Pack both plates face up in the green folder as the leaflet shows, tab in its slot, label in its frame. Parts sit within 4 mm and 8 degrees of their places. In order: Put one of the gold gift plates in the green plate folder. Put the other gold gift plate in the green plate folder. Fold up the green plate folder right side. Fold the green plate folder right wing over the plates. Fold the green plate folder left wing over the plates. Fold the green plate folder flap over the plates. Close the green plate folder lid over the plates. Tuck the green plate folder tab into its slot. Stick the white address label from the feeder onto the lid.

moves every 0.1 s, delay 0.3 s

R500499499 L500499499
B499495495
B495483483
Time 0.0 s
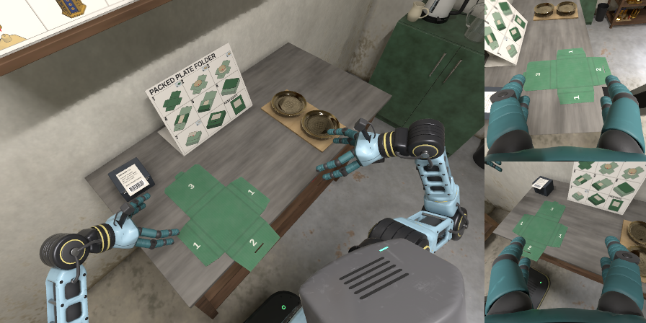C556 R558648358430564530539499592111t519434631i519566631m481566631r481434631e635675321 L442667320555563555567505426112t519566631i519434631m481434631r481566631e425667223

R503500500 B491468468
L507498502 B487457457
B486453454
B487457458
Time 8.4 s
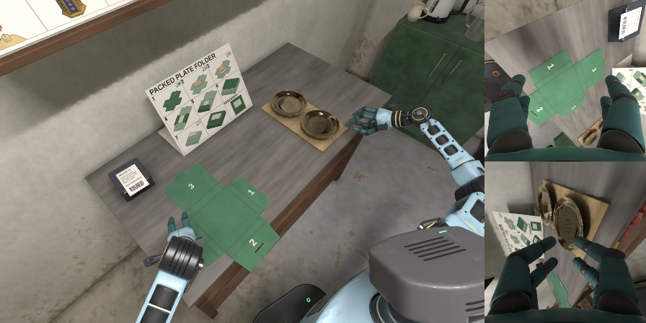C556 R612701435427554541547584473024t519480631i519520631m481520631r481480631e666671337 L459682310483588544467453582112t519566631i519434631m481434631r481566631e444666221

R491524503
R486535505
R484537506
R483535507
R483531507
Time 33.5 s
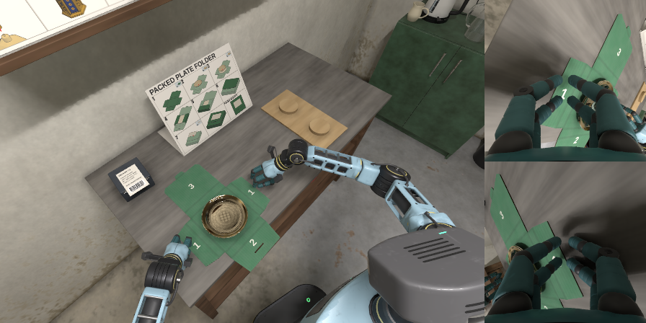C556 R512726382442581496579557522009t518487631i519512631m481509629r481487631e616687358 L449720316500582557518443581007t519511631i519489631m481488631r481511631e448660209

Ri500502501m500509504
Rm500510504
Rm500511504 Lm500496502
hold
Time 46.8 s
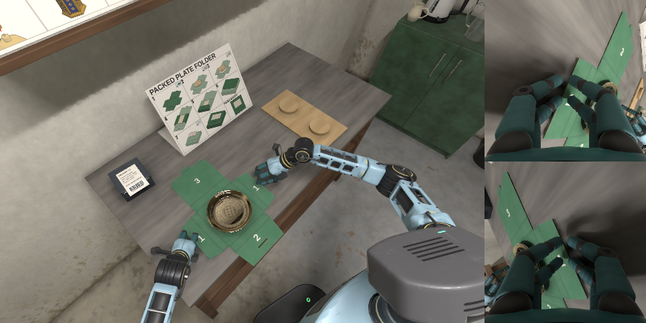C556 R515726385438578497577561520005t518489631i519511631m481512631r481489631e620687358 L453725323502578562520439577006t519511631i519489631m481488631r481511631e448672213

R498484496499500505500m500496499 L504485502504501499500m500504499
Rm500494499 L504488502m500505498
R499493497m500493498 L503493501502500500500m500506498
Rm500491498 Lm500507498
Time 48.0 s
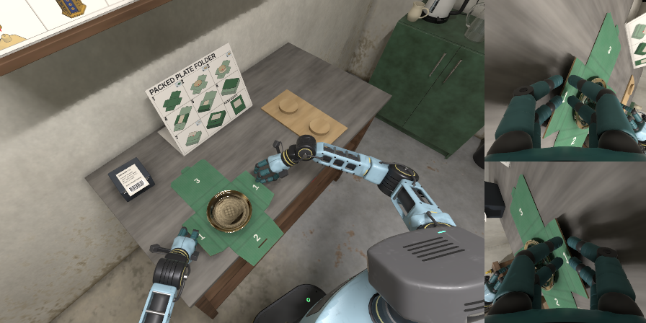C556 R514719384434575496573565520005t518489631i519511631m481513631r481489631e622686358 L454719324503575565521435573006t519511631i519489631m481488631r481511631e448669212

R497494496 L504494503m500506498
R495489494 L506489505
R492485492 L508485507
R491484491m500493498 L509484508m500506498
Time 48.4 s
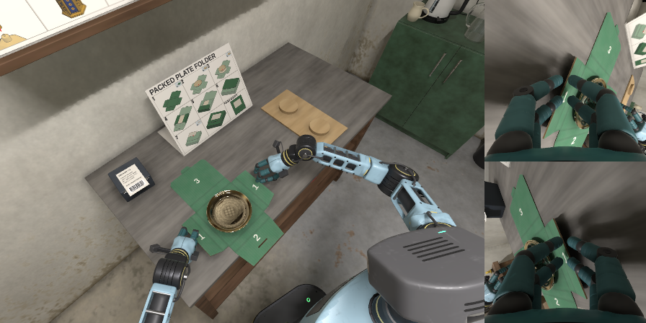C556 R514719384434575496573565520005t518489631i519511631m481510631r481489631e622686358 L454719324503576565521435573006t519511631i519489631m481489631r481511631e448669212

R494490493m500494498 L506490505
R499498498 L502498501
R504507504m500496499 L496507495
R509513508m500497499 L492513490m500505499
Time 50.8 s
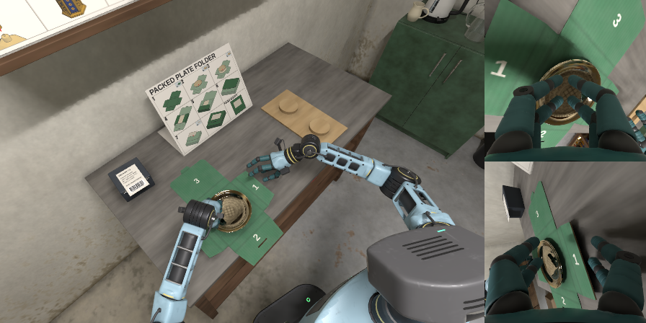C556 R513716385422563493561577519074t518455631i519545631m481545631r481455631e624689356 L475717346507591540516459590006t519511631i519489631m481490631r481511631e452690251

R483502480 L502519501
R482500480
R482500481 Lm500496502
R483500483m500499500 Li500495503m500494503
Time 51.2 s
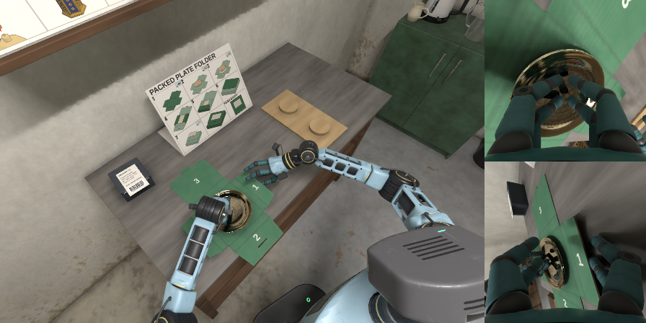C556 R509718381419559492556580519074t518455631i519546631m481546631r481455631e624691355 L480724351507591540516459590005t519511631i519490630m481491630r481511631e456693257

R484499484 Li500493504m500492504
R486497486 Li500491504m500490504
R488495487 Li500490504m500489505
R488493488 Li500489505m500488505
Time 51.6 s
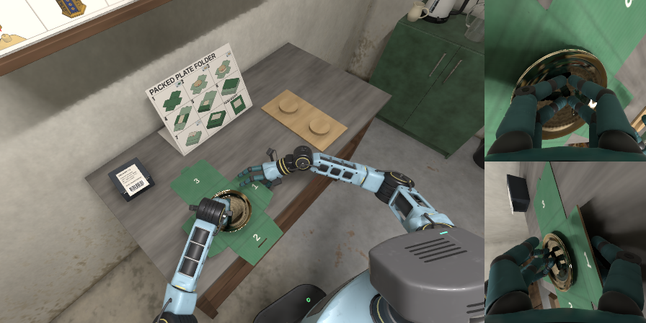C556 R504718376419558492556580519074t518455631i519546631m481546631r481455631e620692355 L480725351507591541516459590001t519511631i519495628m481495628r481511631e456694257

R489491488m500496501 Li500488505m500487505
R489491489m500494501 L500506499i500487505m500486506
R492493491m500491501 Li500486505m500485506
Rm500488501 Li500485505m500484506
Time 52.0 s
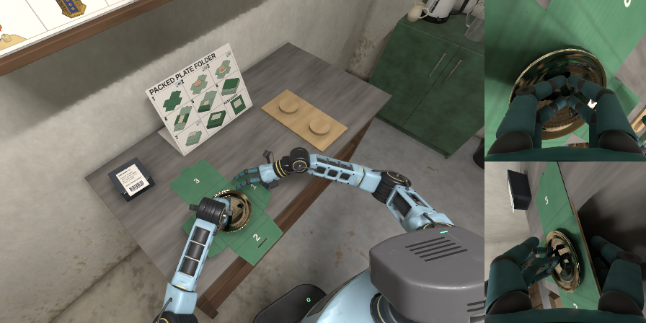C556 R501717373420559491556580520074t518455631i519546631m481551630r481455631e618692355 L480725351507591541516459590001t519511631i519494629m481494629r481511631e456694257

Rm500486502 Li500485505m500483506
Rm500485502 Li500484505m500482506
Rm500484502 Li500483505
Rm500484501 Li500483505m500481506
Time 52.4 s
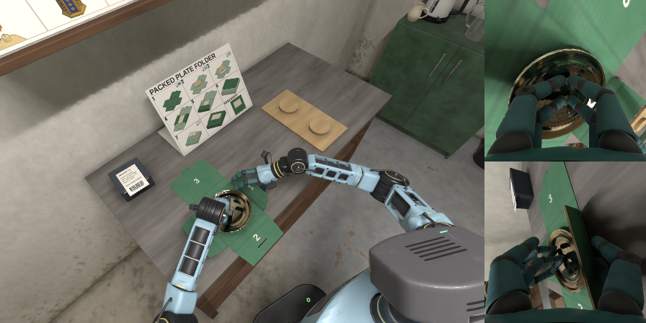C556 R499715371420559492557580520074t518455631i519546631m481553630r481455631e616692355 L480725351507591541516458590002t519511631i519493630m481493629r481511631e456694257

Rm500484501 Li500482505m500480506
Rm500484500 Li500481505m500479506
Rm500484500
Rm500484500 Li500481505m500478505
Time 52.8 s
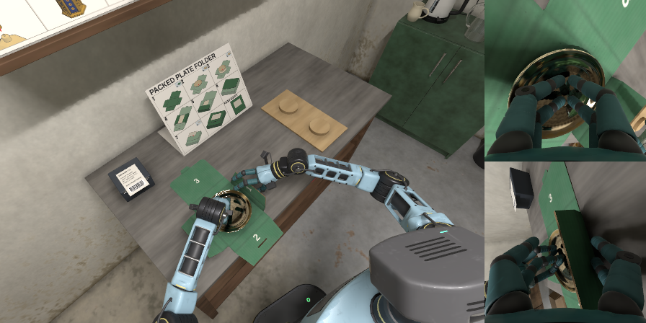C556 R499715370420559492557580520074t518455631i519546631m481549631r481455631e616692355 L480725351507591541516458589003t519511631i519492630m481493630r481511631e456694257

R497498498m500484500 Li500480505m500477505
R497493498m500484500
R497486498 Li500480505m500477505
R496479497m500483500 Li500480505m500477505
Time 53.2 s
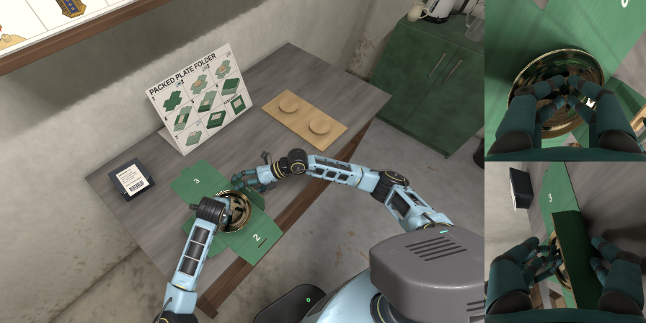C556 R499715370420559492557580520074t518455631i519546631m481547631r481455631e616692355 L480725351507591541516458589004t519511631i519491630m481492630r481511631e456694257

R495475495 Li500479505m500476506
R492476491m500488500
R488479487m500492500 Lm500475506
R489485488m500496500 Li500479505
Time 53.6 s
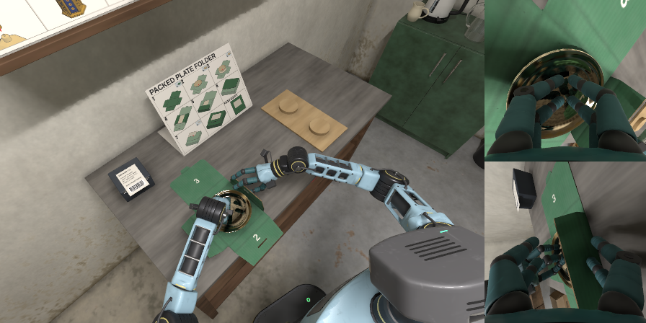C556 R498711370419559492556580520074t518455631i519546631m481541631r481455631e616691356 L480724352507591542515458589005t519511631i519490630m481491630r481511631e456694257

Rm500499500
Rm500502500 Li500478505m500474505
Rm500504500
Rm500505500 Lm500474506
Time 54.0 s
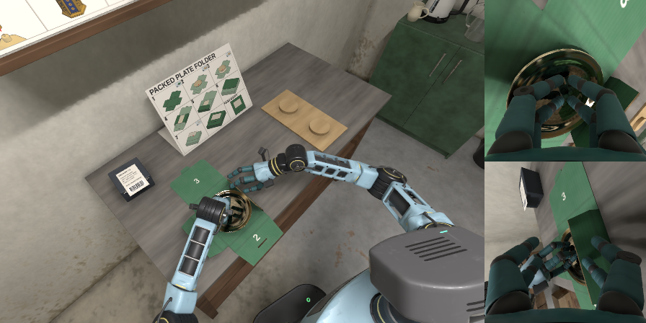C556 R496705367419559492556580519074t518455631i519546631m481535631r481455631e613689357 L480724352507591542515458589005t519511631i519490630m481491630r481511631e456694257

Rm500507500 Lm500473506
R499501499t500505500i500496500m500494500r500505500 Li500478506
R501505498501502497500t500512500i500489500m500488500r500512500 Li500477505
R503510497502504493500t500512500i500489500m500488500r500512500 Lm500472505
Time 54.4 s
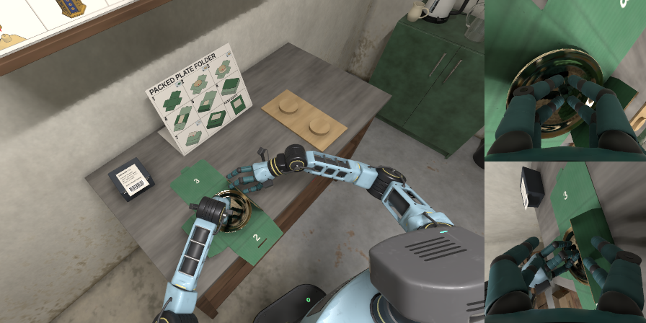C556 R495705367419558492556580519074t518455631i519546631m481537631r481455631e613689357 L480724352507591542515458589005t519511631i519490630m481491630r481511631e456694257

R504513496502506491500t500512500i500489500m500488500r500512500
R505515495503507489500t500512500i500488500m500487500r500512500
R507515494503507489500t500512500i500488500m500487500r500512500
R508514493503508488500t500512500i500487500m500487500r500512500 Lm500472505
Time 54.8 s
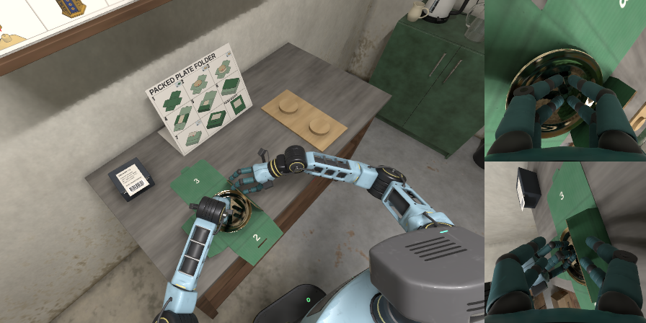C556 R496706366421561494560578519054t518466631i519536632m481530631r481465631e613689357 L480724352507591542515458589006t519511631i519489631m481490631r481511631e456694257

R508513490503511488500t500513500i500487500m500495500r500512500
R508512487503514488500t500506500i500487500m500495500r500512500 Li500477505
R507513485504516488500t500506500i500493500r500505500 Lm500471505
R507514485504516488500i500494500r500505500
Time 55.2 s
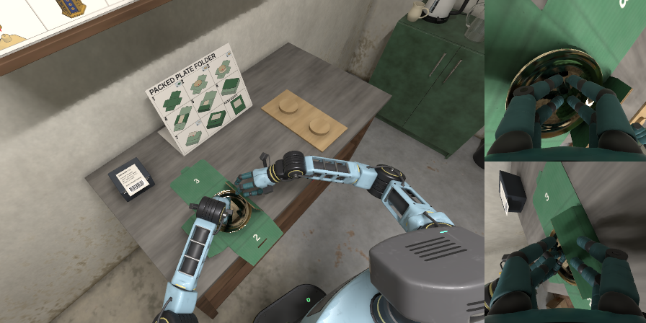C556 R499711365429570502570570516026t518481631i519523632m481514631r481478631e612688358 L480724352507591542515458589006t519511631i519489631m481490631r481511631e456694257

R505516488503514490500t500505498i500495497m500498499r500505498
R504518493502511492500t500501500i500498500m500504502r500503500
R503519497501507495500i500499500m500507503
R502518499m500510505
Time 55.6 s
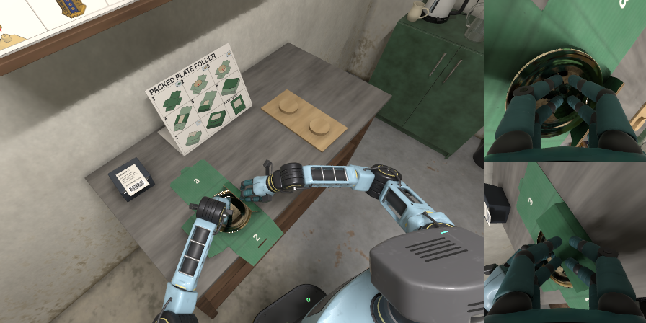C556 R501715362440578516580560506008t518488631i519513632m481507629r481487631e609688358 L480724351507591542515458589007t519511631i519489631m481489631r481511631e456694257

R501515500m500512505
Rm500514506
Rm500516507 Li500478505
Rm500518507
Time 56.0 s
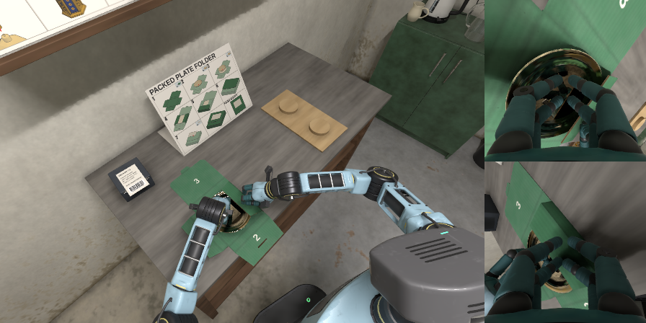C556 R503720360445581521583556500006t518489631i519511631m481503627r481488631e607689357 L480724351507591542515458589007t519511631i519489631m481489631r481511631e456694257

Rm500519507
Rm500521507
Rm500522507 L499509497
R500505501m500524507 L499500497
R500507501m500525507 L498489495
R500508501m500527507 L493480490i500480504
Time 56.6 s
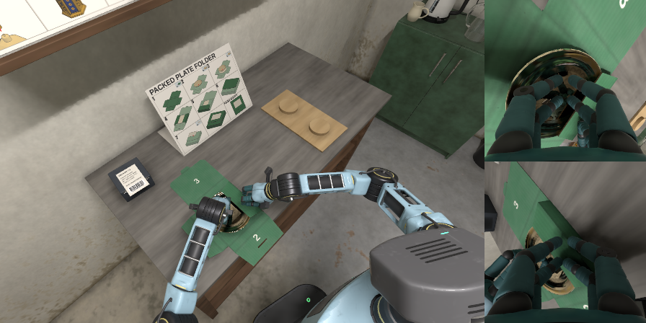C556 R502721360445581521583556500006t518489631i519511631m481504628r481489631e607689357 L480724351507591542515458589007t519511631i519489631m481489631r481511631e456694257

Rm500529507 L486474484i500486502
Rm500530507 L476473474502500500500i500500499m500491501
Rm500532508 L468475465504501501500i500515497m500516498
Rm500533508 L462483455509501502500i500518496m500524496
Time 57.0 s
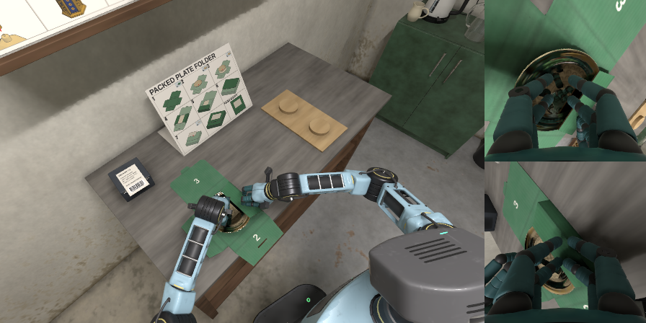C556 R502721360445581520583556500006t518489631i519511631m481504628r481489631e607690357 L479720350507591541515459590024t519511631i519472636m481468636r481511631e455693257

Rm500535508 L459490449513501504500m500522495
Rm500537508 L458496445517501504500i500508497
Rm500538507 L460498445518501505500m500506498
Rm500539507 L472498459514501504500i500502499
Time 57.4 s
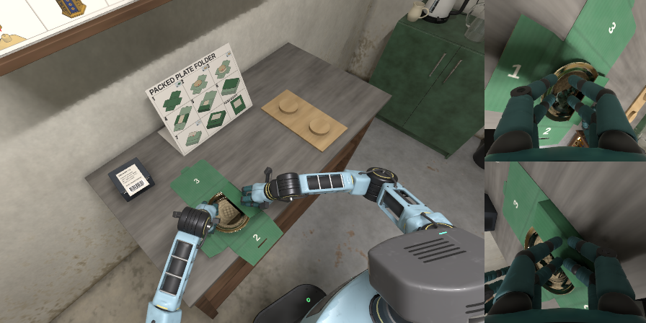C556 R502721360445581520583556500006t518489631i519511631m481504628r481489631e607690357 L469713339506589546516453587012t519511631i519483633m481480634r481511631e450688246

Rm500540507 L485497477
Rm500541506
Rm500542506
Rm500544506
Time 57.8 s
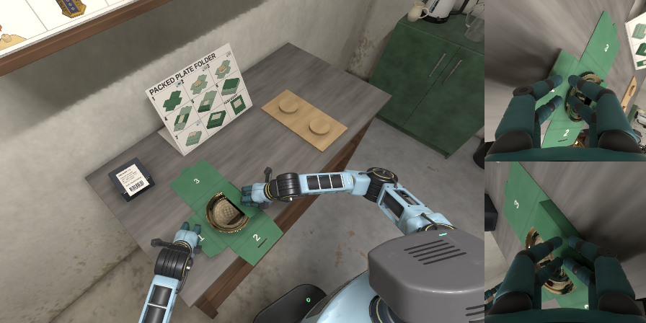C556 R502721360445581520583556500006t518489631i519511631m481505629r481489631e607690357 L456712324503579561519439577007t519511631i519489631m481488631r481511631e447674216

Rm500545506
R503508502501500498500
Rm500546505
L501501501
Rm500547505
Rm500548505
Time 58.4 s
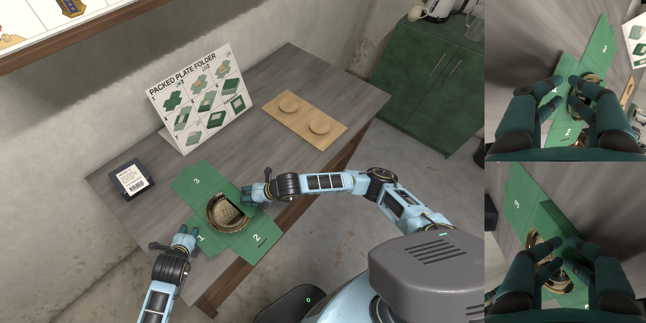C556 R502720360445581520582557499006t518489631i519511631m481506629r481489631e607690357 L456712323503578562519438576007t519511631i519489631m481489631r481511631e447669213

R503509502m500548504 L501500501
Rm500549504
hold
Rm500549504
hold
L500500500502501500500t500511500i500489500m500489500r500511500
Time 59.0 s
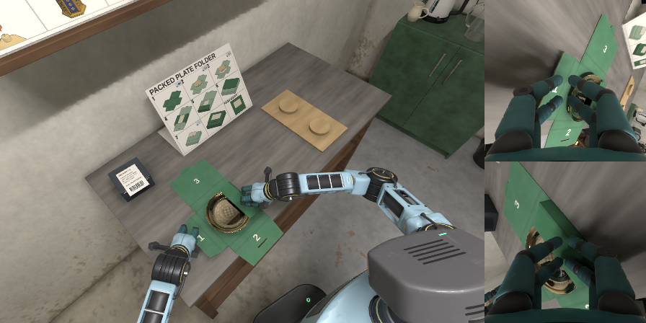C556 R502720360445581520582557499006t518489631i519511631m481507629r481489631e607690357 L456712323503578562519438576007t519511631i519489631m481489631r481511631e447669213

L496501499507501500500t500523500i500477500m500477500r500523500
L493502498511502499500t500531500i500467500m500467500r500533500
L492503498513502499500t500524500
L494504500513502498500
L497505503512501499500m500494499
L501508505510501498500t500501500
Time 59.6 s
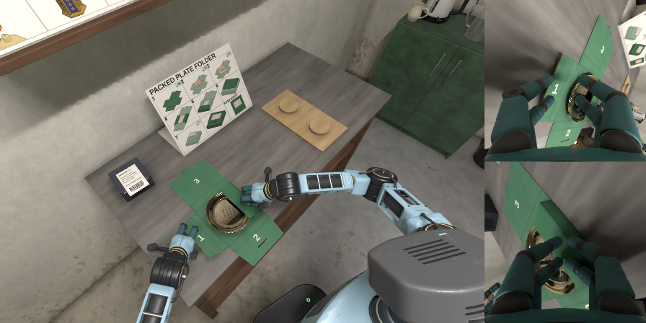C556 R502720360445581520582557499006t518489631i519511631m481507629r481489631e607690357 L455712323504575566520434573047t519532631i519470632m481470632r481530632e448665210

L504512505509501499500i500499500
L507513507507501499500
L511513510506500499500
L515509514
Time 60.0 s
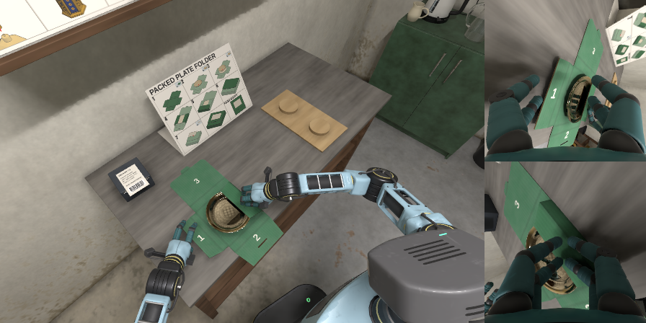C556 R502720360445581520582557499006t518489631i519511631m481507629r481489631e607690357 L453714323506565576519425563075t519546631i519455631m481455631r481545631e448658208

L519506518502500500500
L521503520
L522501522
L521500521501500500500
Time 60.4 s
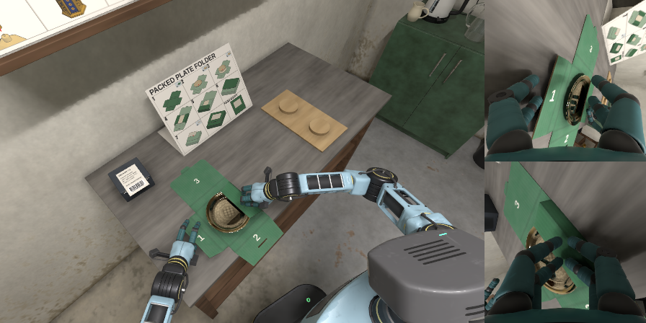C556 R502720360445581520582557499006t518489631i519511631m481507629r481489631e607690357 L456718326508559580519420557075t519546631i519454631m481455631r481545631e448664209

L519500519
L516498516
L514495514m500499501
L512493513
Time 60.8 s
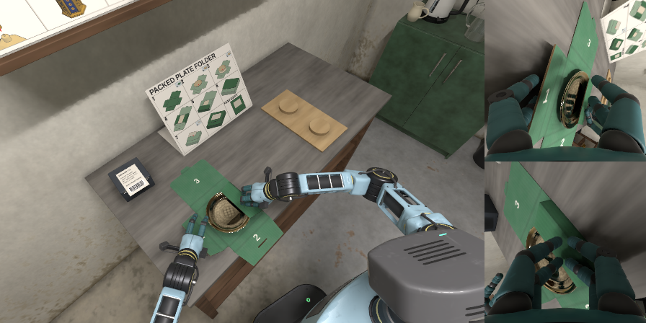C556 R502720360445581520583556499006t518489631i519511631m481507629r481489631e607689357 L462718332508559580519420557075t519546631i519454631m481455631r481546631e449676213

L511491513
L507489513m500505501
R502510501 L502485513m500507501
L497482514m500510501
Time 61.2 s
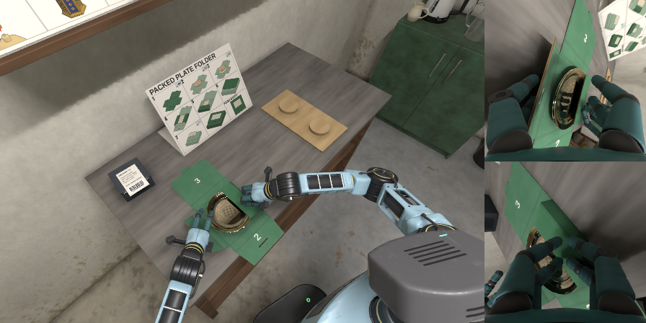C556 R502720360445581521583556499006t518489631i519511631m481509629r481489631e607689357 L465717335508559580520420557075t519546631i519454631m481451631r481546631e450682217

R503509502 L493479516m500514502
R503508501 L492477517m500517502
R503507502 L496477520m500519502
R504506503 L503481522500498500500m500518501
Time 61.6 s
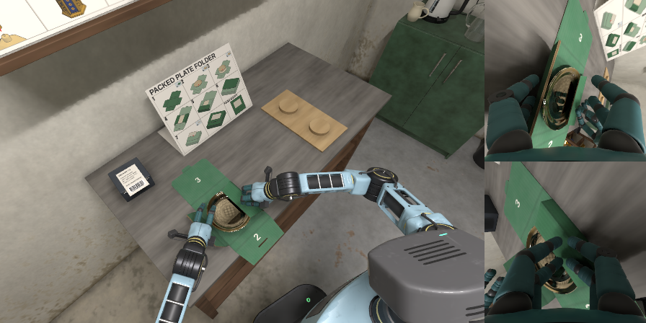C556 R502720361445581520583556499006t518489631i519511631m481508629r481489631e607689357 L467714339508559580520420557075t519546631i519454631m481444630r481546631e450685220

R505505503 L510487523498493501500m500516500
R505504504 L514496522496488503500
L514504519493483504500
Rm500542503 L511511515492480505500m500505500
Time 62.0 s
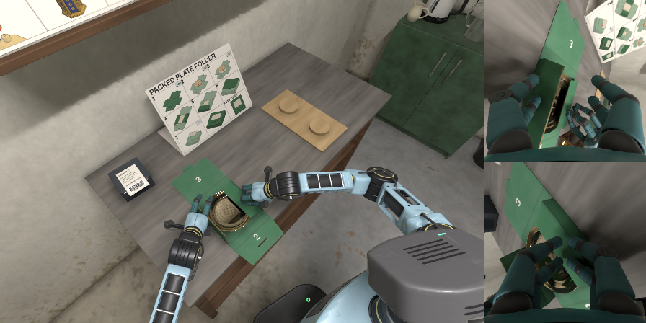C556 R502720361445581520583556499006t518489631i519511631m481510630r481489631e607689357 L465707345508559580519420557075t519546631i519454631m481454632r481546631e450687226

Rm500540503 L507516511491480504500m500503500
Rm500538503 L504519508492482503500m500501500
Rm500537503 L502520505494487502500m500497500
Rm500536504 L500518502496492502500m500494501
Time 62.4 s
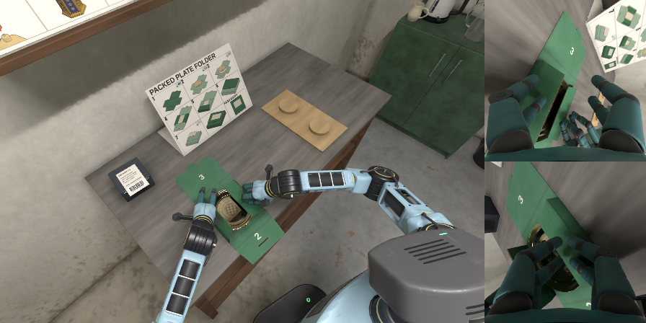C556 R503719362445581521583556499006t518489631i519511631m481515631r481489631e608689357 L468707350494564577514425564075t519545631i519454631m481462631r481546631e452693238

Rm500535504 L499513501m500491501
Rm500534504 Lm500488501
Rm500533504 L499505500m500485501
Rm500533504 Lm500483500
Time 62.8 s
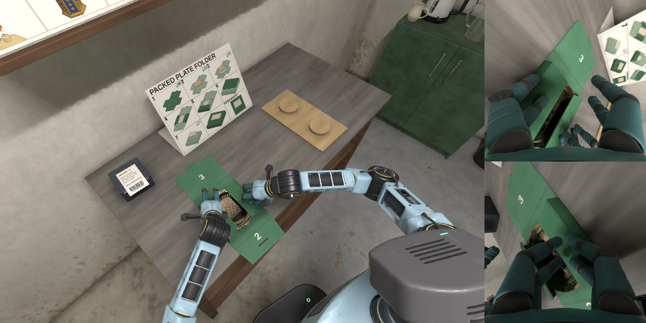C556 R503719362445581520583556499006t518489631i519511631m481515631r481489631e608689357 L469712352481569570505429571075t519546631i519454631m481466630r481546631e455697245

Rm500532505 Lm500481499
Rm500531505 Lm500480499
Lm500479498
R501508502m500531504 L500504499m500478498
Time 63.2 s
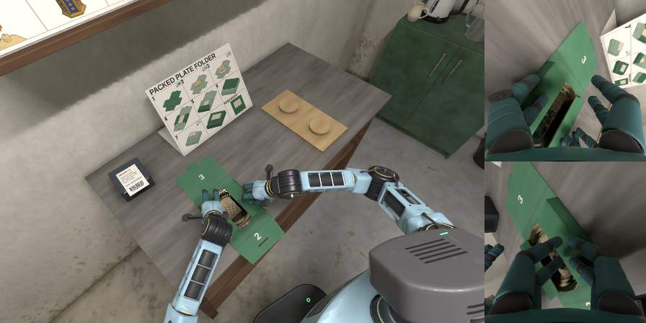C556 R503719361445581520583556499006t518489631i519511631m481514631r481489631e608689357 L469714352479569569504430571075t519546631i519454631m481464631r481546631e456698245

R502508503m500531504 L501504500499500500500m500477497
R503507504m500530504 L502505501m500476497
R504507505 L503505502m500474496
R505507506 L504506503m500473496
R506506507m500529505 L505506504m500472495
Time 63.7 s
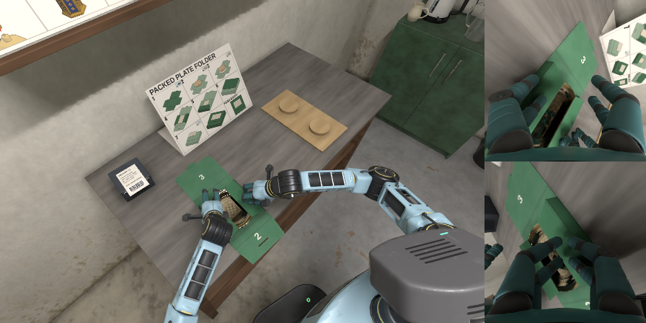C556 R503719361445581520583556499006t518489631i519511631m481513632r481489631e608689357 L469713352479569569504430571075t519546631i519454631m481462631r481546631e456698246

R506506507 Lm500471495
L505507503m500470495
Rm500529504 Lm500470494
Lm500470494
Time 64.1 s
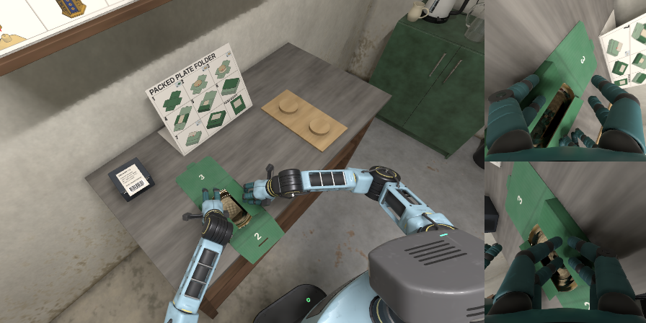C556 R504719362445581520583556499006t518489631i519511631m481512632r481489631e609688357 L469713353479569569504430571075t519546631i519454631m481461631r481546631e456698247

Lm500469494
hold
Rm500529504 Lm500468493
R503506504
R504505505 L503508501m500467493
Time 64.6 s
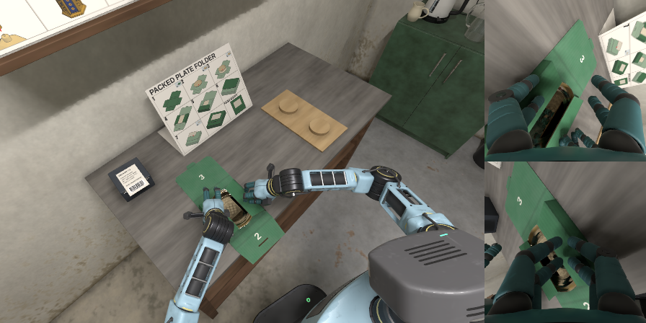C556 R504719362445581520583556499006t518489631i519511631m481511632r481489631e610688357 L470713353479569569505430572075t519546631i519454631m481458631r481546631e457698248

R505504505 L504508502m500466492
R505503506 L505508503m500466492
R505502505m500528503 L506509503m500466492
Lm500466492
hold
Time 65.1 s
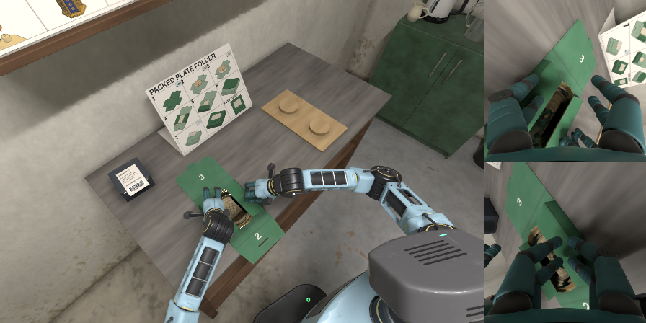C556 R505719363445581520583556499006t518489631i519511631m481512632r481489631e610688357 L470713354479569569505430572075t519546631i519454631m481457631r481546631e457698248

Rm500525503 Lm500466492
hold
Rm500523504 Lm500466491
Lm500466491
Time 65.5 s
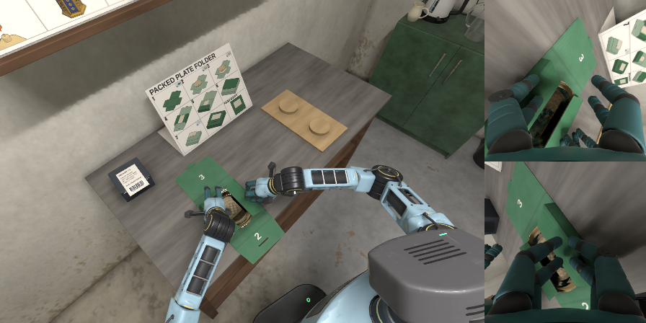C556 R505718364446581521583556499006t518489631i519511631m481514632r481489631e610688358 L471713354479570569505431572075t519546631i519454631m481456631r481546631e457698249

Rm500522504
L502508502499502498500t500508500i500493500m500459488r500507500
Rm500521504 L502505507497506495500m500458487
Rm500520504 L501504512494511492500i500494500
L501504514491514491500m500459486
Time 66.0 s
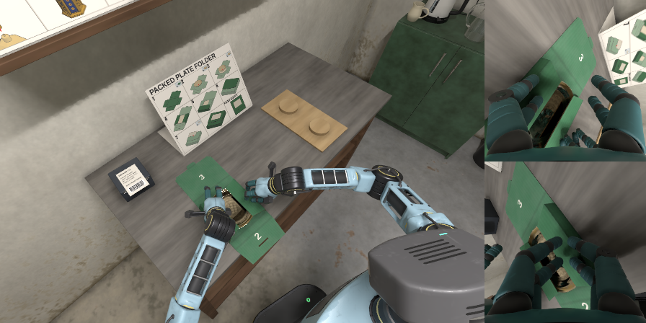C556 R506718364446581521583556499006t518489631i519511631m481514632r481489631e611688358 L471713354479570569505431572075t519546631i519454631m481456631r481546631e457698249

Rm500519504 L501505516488516491500
Rm500519504 L501507516487517493500
Rm500518504 L503508515486518495500m500468486
L506508513487519499500m500472487
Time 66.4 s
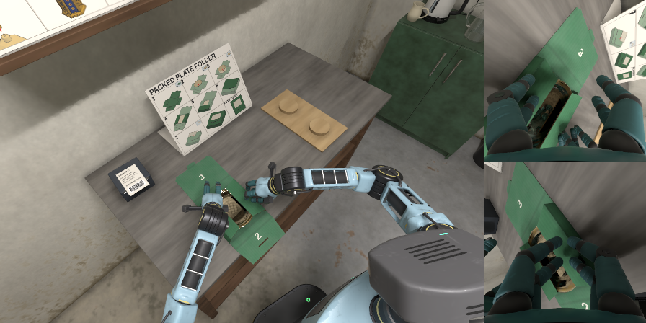C556 R506718364446581521583556500006t518489631i519511631m481514632r481489631e611688358 L471712357490574566507434575089t519553631i519448631m481448631r481552631e456696252

Rm500518504 L509509511488520503500m500476488
Rm500518504 L511509509488520506500m500480490
L510509507488520508500m500485493
Rm500517505 L509509505487520509500m500490496
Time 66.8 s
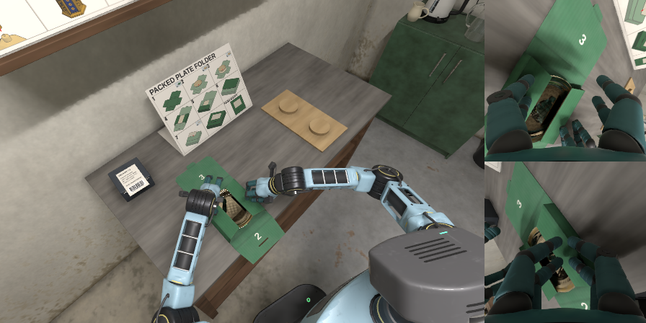C556 R506718364446581521583556499006t518489631i519511631m481513631r481489631e611688358 L473713362507584554517446582090t519553631i519448631m481436629r481552631e457692262

L507509504487519510500m500495498
Rm500516504 L506509502488520510500m500501501
L505508502489520510500m500506503
L505508501491521509500m500511505
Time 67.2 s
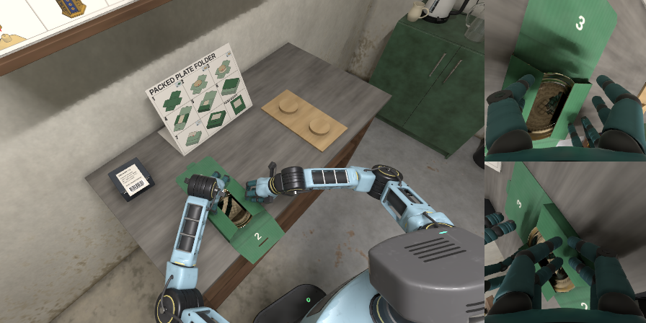C556 R506718364446581521583556499006t518489631i519511631m481513631r481489631e611688358 L476714365510590542536458583090t519553631i519448631m481428625r481552631e459687271

L505508501491520509500m500515505
Rm500515503 L505509501491518510500m500517505
L504511501490514511500m500517505
L503513501489509512500m500516504
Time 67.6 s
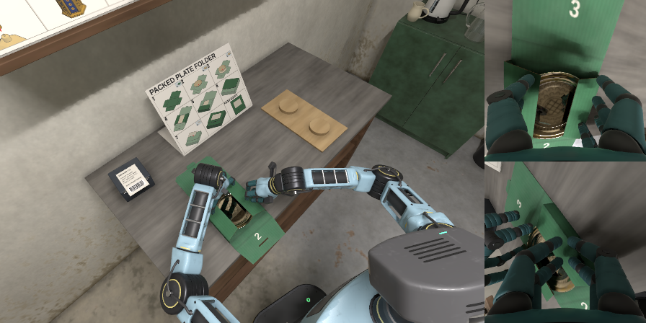C556 R506718364446582521583555500006t518489631i519511631m481513632r481489631e611688358 L478717365507597525559476577090t519553631i519448631m481428625r481552631e462683278

R500500501502499499500m500514503 L502512501490505511500m500514503
R500494501506496497500 L502510501m500513502
R499489500510493495500
R497487496515490494500m500511503 Lm500510502r500501500
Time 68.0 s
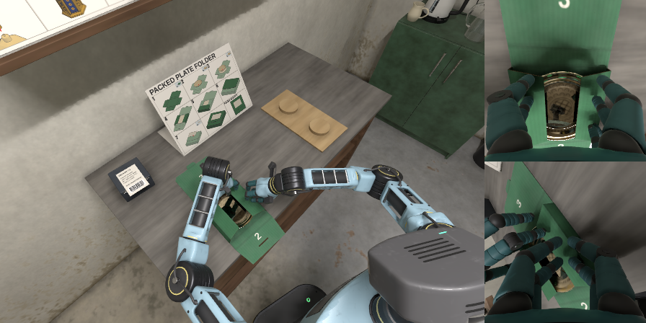C556 R506718364446582520583555500006t518489631i519511631m481512632r481489631e611688358 L479719365500599515572489568090t519553631i519448631m481441630r481552631e466679284

R493488492518488493500m500506501
R491492488519487492500m500495499 Lm500507501r500501500
R488496485519486491500m500489497
R487498483519486491500m500488497
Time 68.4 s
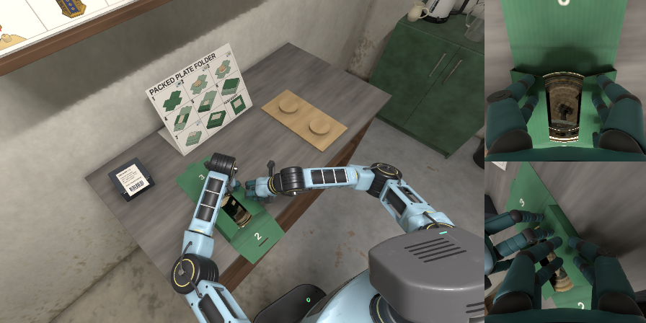C556 R506716364448582524585552509006t518489631i519511631m481523634r481489631e609686359 L480721365493599508575500566090t519553631i519448631m481448631r481552631e468678287

R487500483520486491500 Lm500506501
R487500483520486492500 Lr500501500
R487500483520486492500
R487500483519486492500 Lm500505501r500502501
